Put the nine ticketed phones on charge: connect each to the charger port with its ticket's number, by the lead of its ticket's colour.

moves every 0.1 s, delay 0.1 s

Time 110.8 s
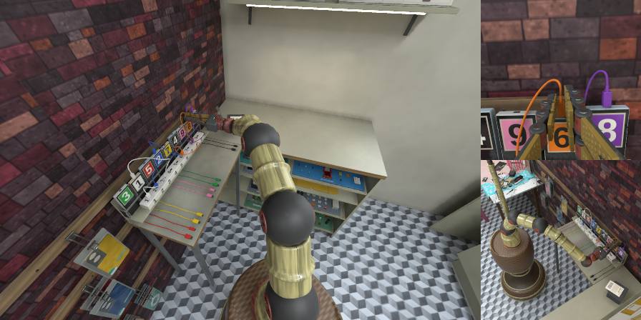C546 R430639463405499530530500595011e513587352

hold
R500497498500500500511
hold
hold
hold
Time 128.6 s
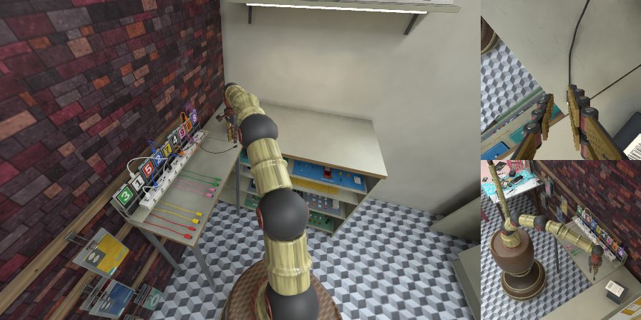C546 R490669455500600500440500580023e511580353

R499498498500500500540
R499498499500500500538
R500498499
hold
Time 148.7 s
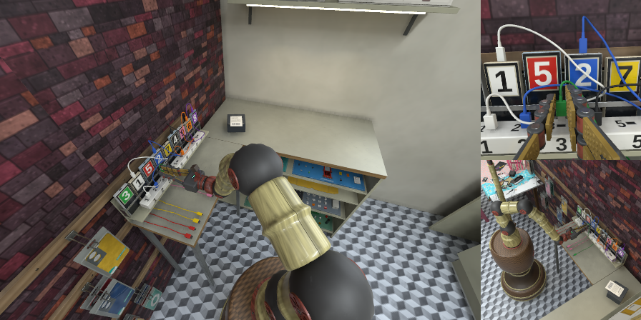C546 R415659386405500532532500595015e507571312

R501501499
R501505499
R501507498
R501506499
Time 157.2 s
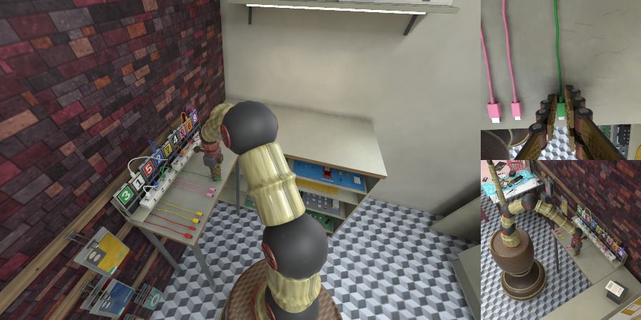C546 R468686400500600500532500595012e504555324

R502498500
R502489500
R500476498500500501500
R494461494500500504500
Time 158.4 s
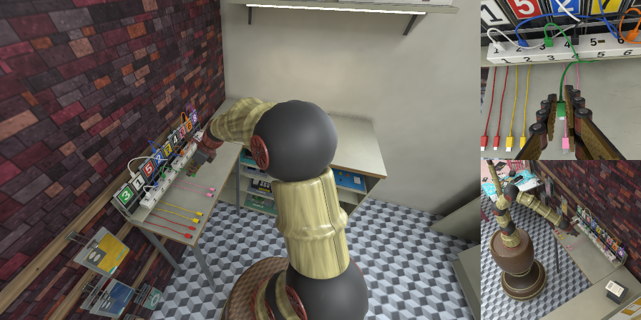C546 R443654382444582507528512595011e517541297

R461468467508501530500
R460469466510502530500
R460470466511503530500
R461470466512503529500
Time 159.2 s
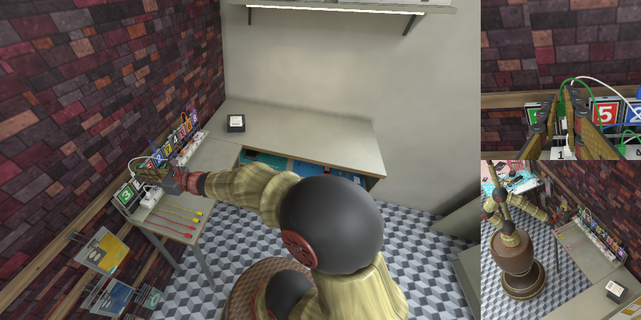C546 R407630357405512529530502596011e524552275

R459502492504502508500
R472507488
R486507483
R496503487
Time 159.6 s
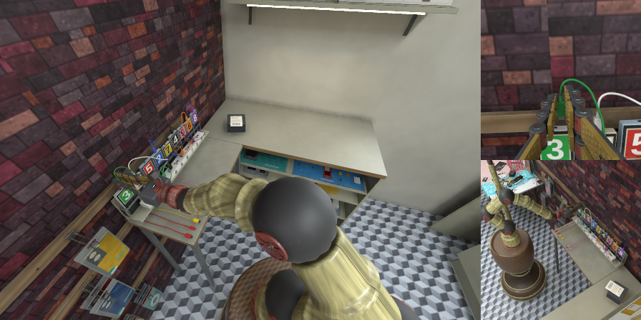C546 R393631352405501532532500595011e517558279

hold
hold
R501499501e503511498
Re504511497
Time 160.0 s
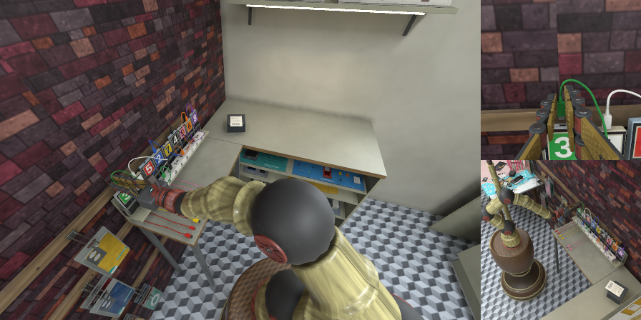C546 R392632350405501532532500595011e516559279

Re504511497
hold
hold
R502502500
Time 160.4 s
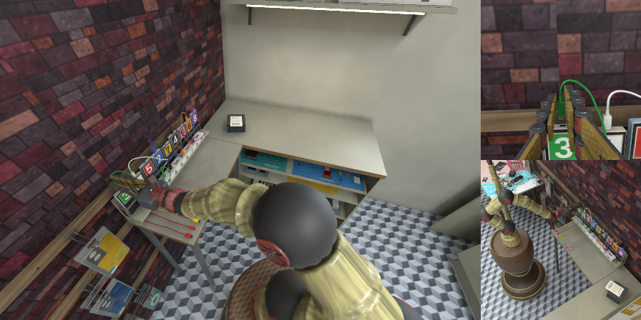C546 R392631350405501532532500595011e517560279

R503505500501501500500e494501505
R503507499e493502506
R502506499e494503505
R502504500e496503504
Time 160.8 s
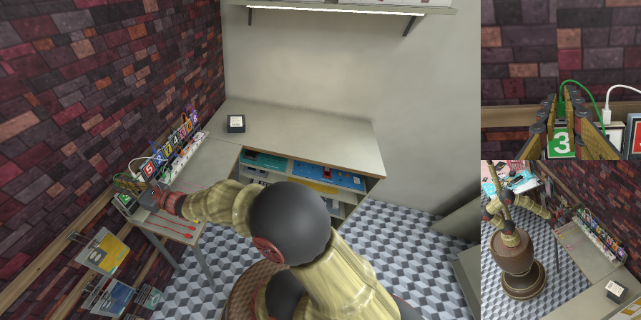C546 R392635350405500533533499595011e516561280

R502501500500500500500e498502503
Re498501502
hold
R502501500
R503504501
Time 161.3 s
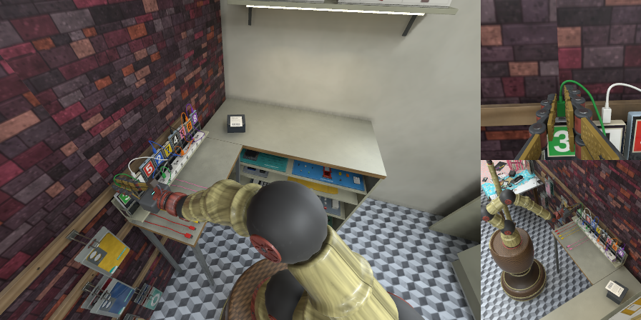C546 R392635350405499533533499595011e515561281

R503506501500501499500
R503507501500501498500
R503508501
R503510500499500497500
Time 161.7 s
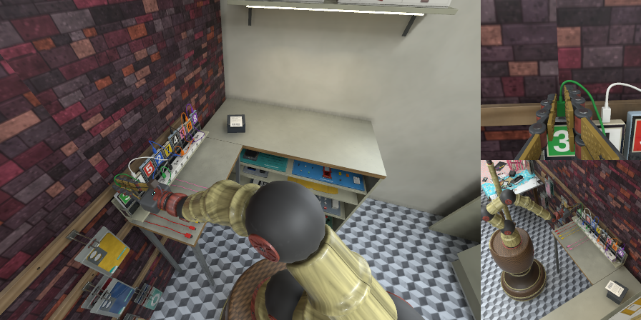C546 R392635351406498533533499594011e514562281

R503512499
R503511498498500497500
R502512498
hold
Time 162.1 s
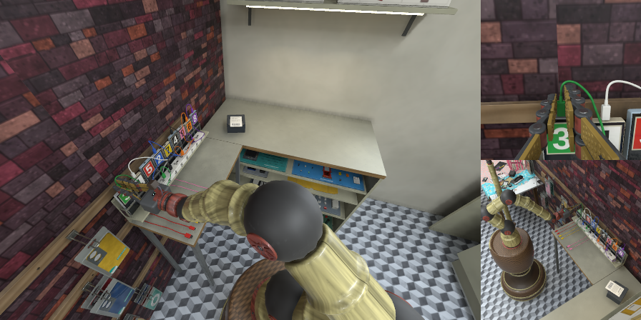C546 R392636351406499533533499594011e514562281

R503508498
R502503498499499499500
R502498499500499500500
R502496499
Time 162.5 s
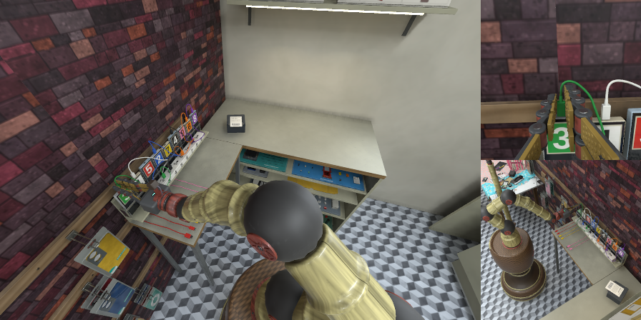C546 R392636350405499533533499595011e513562281

R501496499500500500500
hold
hold
R502496499500500501511
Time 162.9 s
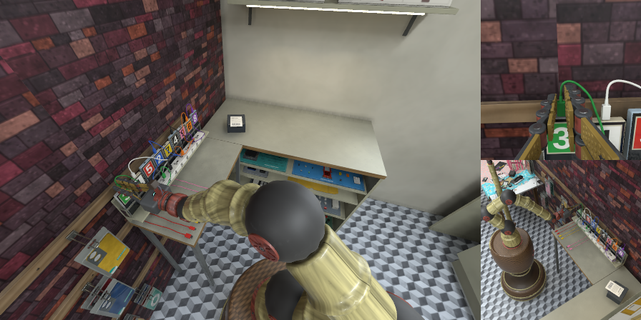C546 R392636350405499532532499595011e515562281

hold
hold
hold
hold
R501499500
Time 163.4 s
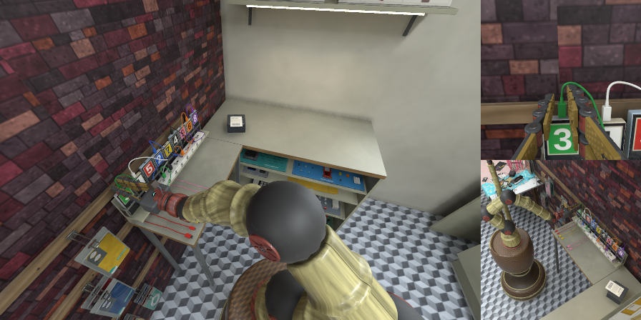C546 R393636350405499532532499595022e515562281

R503498499
R511496497
R521495495500500499500
R533498496497498496500
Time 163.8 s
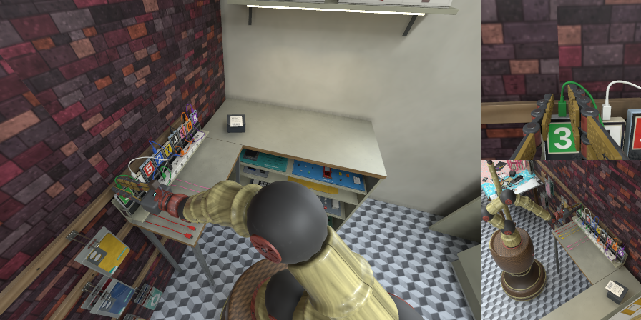C546 R394636349405499533533499595022e516561280

R541503499492495491500
R541510506487492485500
R536515512484491480500
R534520516483492476500
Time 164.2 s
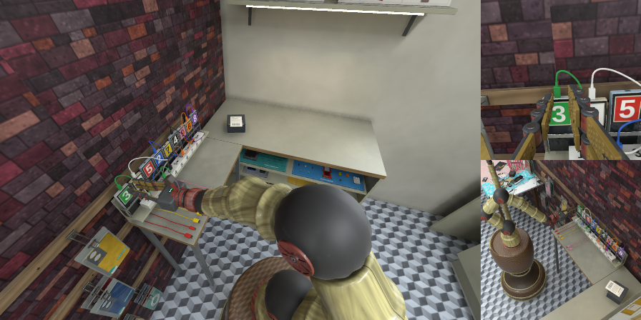C546 R408637349404513526526505596022e524555275

R535521517484492474500
R538520516486493472500
R540519517487494471500
R540520517489496470500
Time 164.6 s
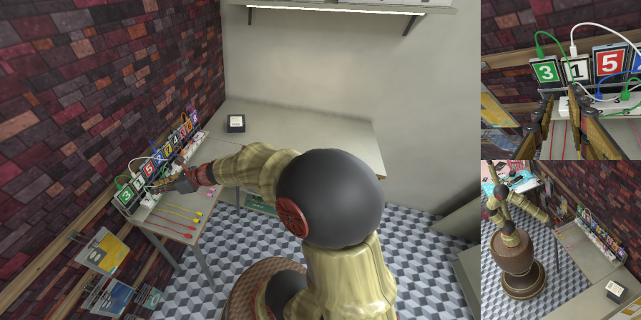C546 R423646355414550507520520596022e523544280

R540521517491497469500
R540520517494497468500
R541520518497498468500
R542520519500499468500
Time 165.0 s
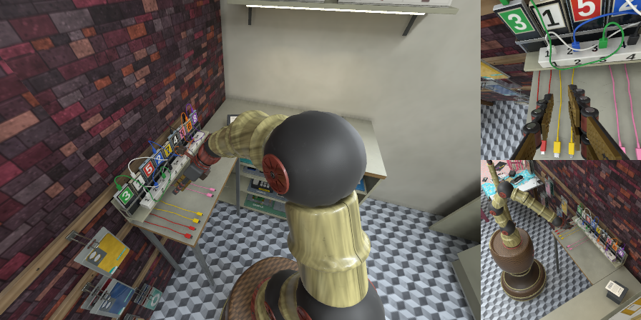C546 R439655361442581494524524594022e519538288

R542520519502500468500
R542519519505500470500
R542519519507500474500
R536516516506500482500
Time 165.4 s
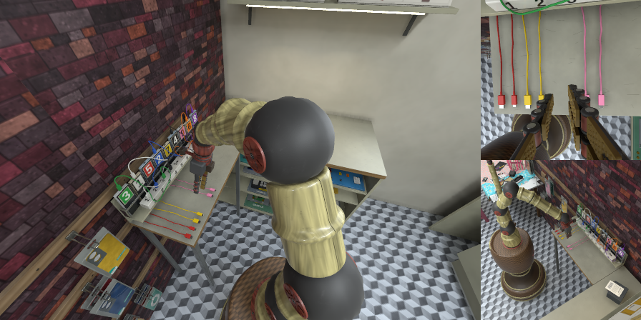C546 R457663368483598495531511595022e514538295

R527512512503500491500
R516507507501500496500
hold
hold
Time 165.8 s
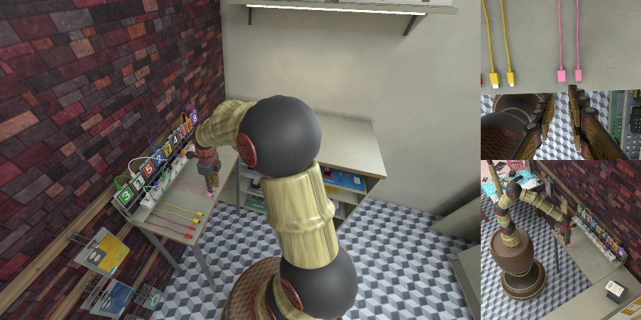C546 R468669373499600499532501595022e512540299

R500499499501500500500
hold
hold
R496504501
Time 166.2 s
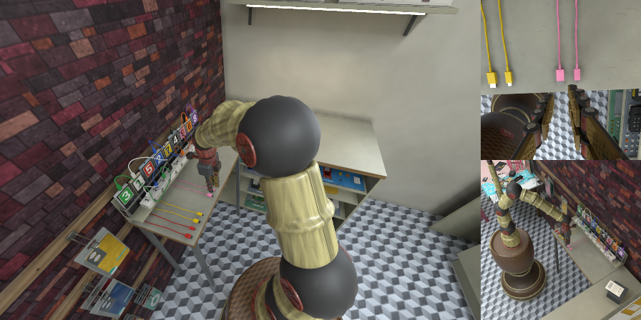C546 R468669373500600500532500595022e512540299

R491511503
R485519506
R482524508
R484527506
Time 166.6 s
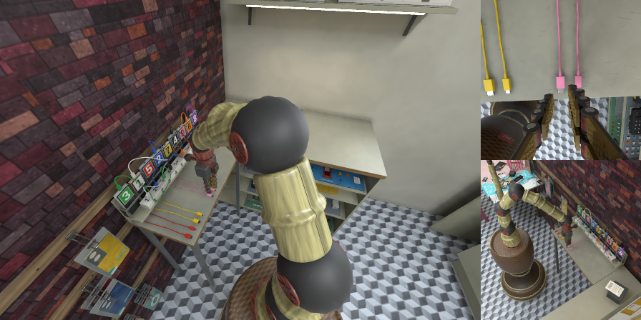C546 R464674375500600500532500595022e508542303

R490526503
R496520501
R500514500
R501506500
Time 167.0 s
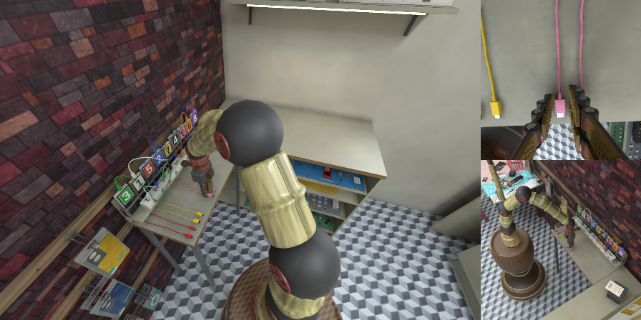C546 R460685376500600500532500595022e503547309

R502501499
hold
hold
R502501500500500500478
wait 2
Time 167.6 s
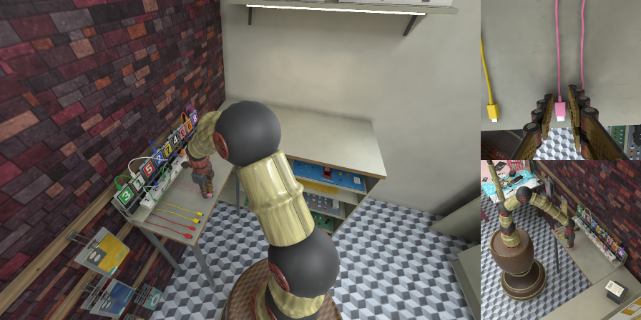C546 R459687377500600500532500595022e502548311

hold
hold
hold
hold
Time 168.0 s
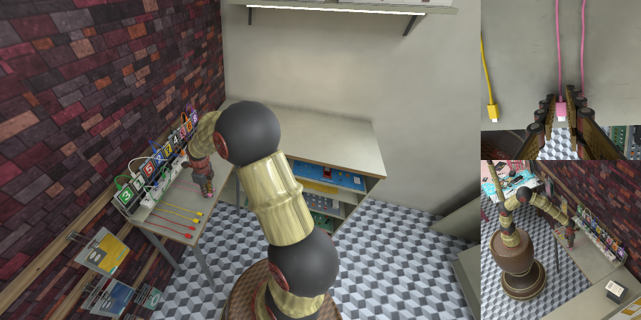C546 R459687377500600500532500595015e502548311

hold
R502496500
R502488500
R501475502501500501500
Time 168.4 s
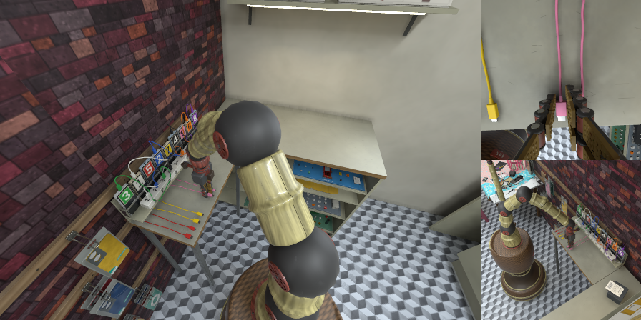C546 R459686377500600500532500595015e502548310

R500465506501500503500
R498464518503500509500
R495471534505500517500
R494478545507500523500
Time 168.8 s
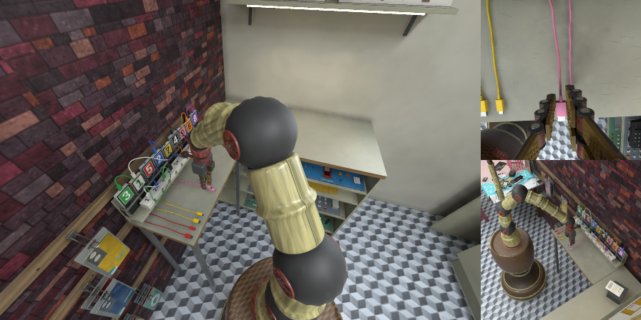C546 R458673382491600503532500595015e507544306

R493482550508500527500
R493484550509500528500
R493485549510500528500
R493485549510500528500
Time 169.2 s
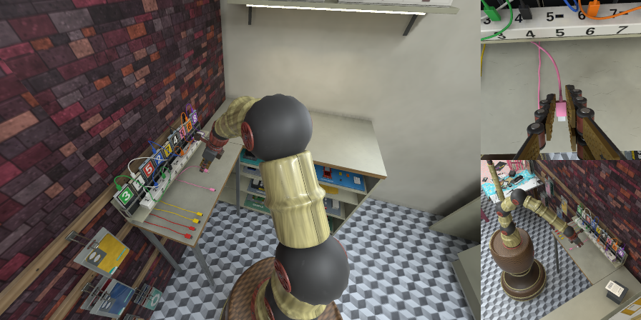C546 R454667402455588513531502595015e514545310

R493485550510501528500
R493485550510501528500
R492485549510501528500
R492484549510501528500
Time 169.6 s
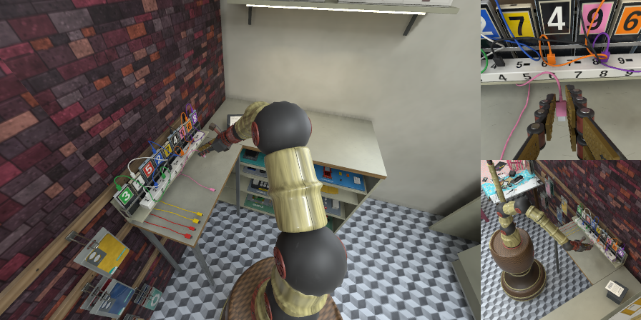C546 R451661423425562524531501595015e518554321

R492484549510501529500
R491487549510501529500
R488493549510501528500
R487499545509501524500
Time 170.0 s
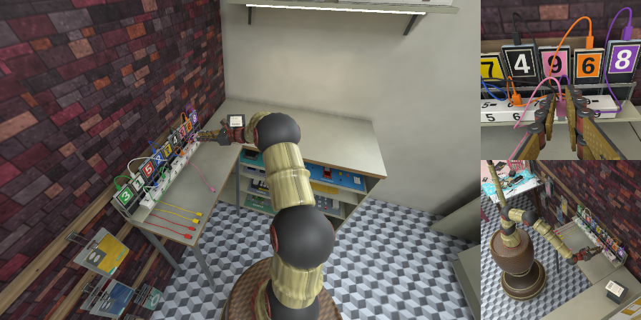C546 R447655444408525530531500595015e521570338

R485506539506501518500
R486508531504501512500
R488508522
R492505513
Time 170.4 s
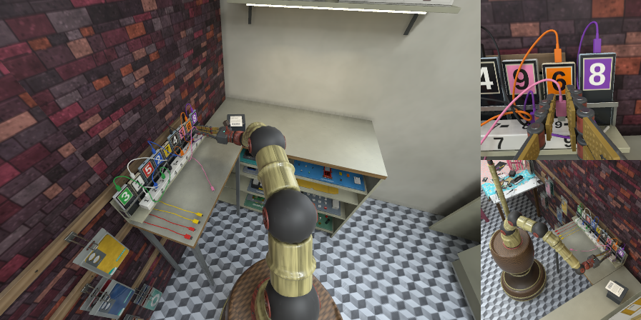C546 R442658460405501532532500595015e519591354

Re496516505
hold
hold
R499499499
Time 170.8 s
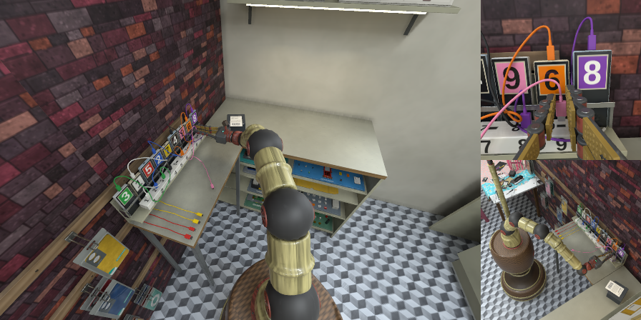C546 R441659463405500532532500595015e518596356

hold
hold
R498498497
hold
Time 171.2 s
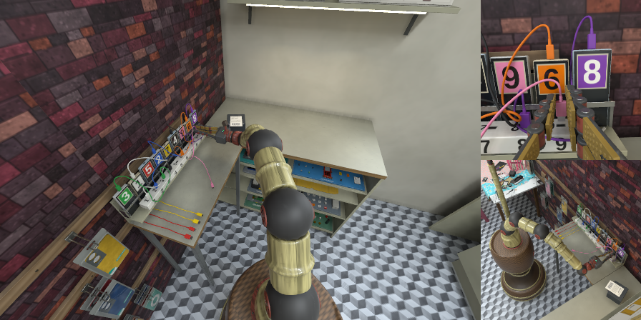C546 R441659463405501532532500595015e518596356

hold
hold
R500501499
R501504499501499500500
R501506498
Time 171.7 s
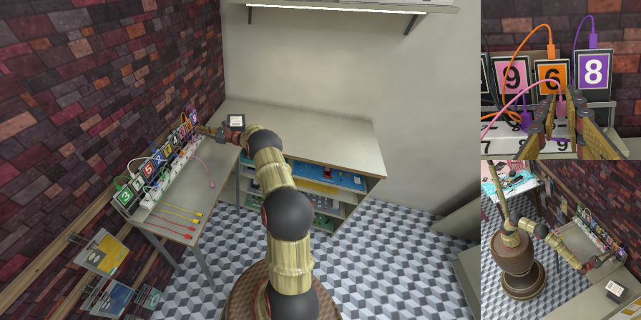C546 R440660463405501532532500595015e517596356

R500506498
R500503498
hold
hold
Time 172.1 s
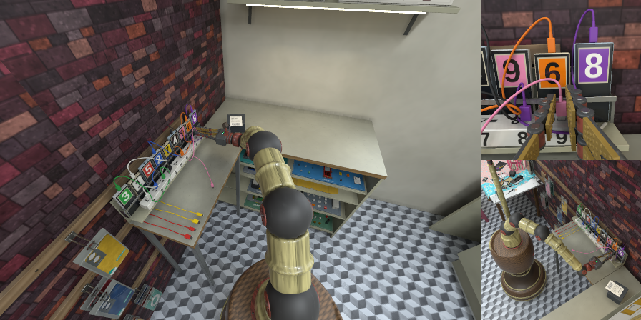C546 R441662463405500531531499595015e517598357

R500498498500500500500
R500495499
R499492500
R498489500
